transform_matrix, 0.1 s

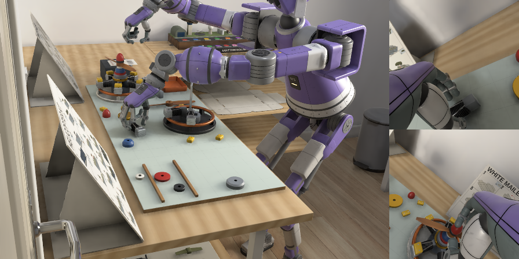R 520 -372 214, 0 1 -100, 98 -18 0, 12, tips 17 28 107, 18 66 108, 7 44 74, -10 40 66. L 700 -87 44, -1 -1 -100, -100 5 1, 40, tips 15 -20 124, 24 -74 126, 6 -74 126, -10 -40 66. Base. Camera 1420 1081 675, -58 -70 -43, -79 62 6
right matrix: 0.175 0.984 0.000 0.520 0.984 -0.175 0.007 -0.372 0.007 -0.001 -1.000 0.214; gripper: 0.012; thumb: 0.017 0.028 0.107; index: 0.018 0.066 0.108; middle: 0.007 0.044 0.074; ring: -0.010 0.040 0.066
left matrix: -0.052 -0.999 -0.005 0.700 -0.999 0.052 -0.006 -0.087 0.006 0.005 -1.000 0.044; gripper: 0.040; thumb: 0.015 -0.020 0.124; index: 0.024 -0.074 0.126; middle: 0.006 -0.074 0.126; ring: -0.010 -0.040 0.066
base: 0.000 0.000 0.000

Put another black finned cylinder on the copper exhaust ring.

right matrix: 0.175 0.985 0.001 0.520 0.984 -0.175 0.007 -0.372 0.007 -0.001 -1.000 0.214
left matrix: -0.052 -0.999 -0.004 0.700 -0.999 0.052 -0.006 -0.087 0.006 0.004 -1.000 0.032; middle: 0.006 -0.075 0.125
